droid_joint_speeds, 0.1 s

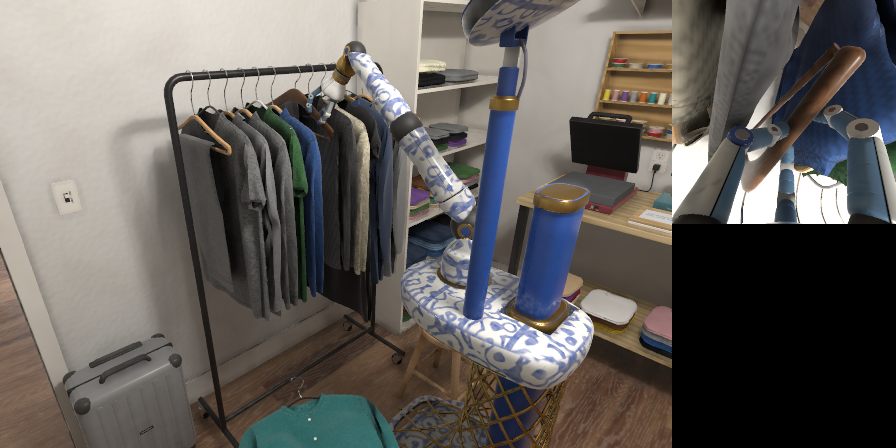R joints -17 39 -65 28 59 91 -101, 682 33 1391, 57 14 -81, -8 99 12, 36, tips 0 -2 143, 35 22 147, -28 21 149. Torso joints 585. Camera -485 1014 1633, 68 -61 -41, -67 -74 -1

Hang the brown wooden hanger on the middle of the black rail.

[0.00, 0.00, 0.00, 0.00, 0.00, 0.00, 0.00, 0.76, 0.000, 0.000, 0.000, 0.000, 0.000, 0.000, 0.000, 0.000, 0.000, 0.000]
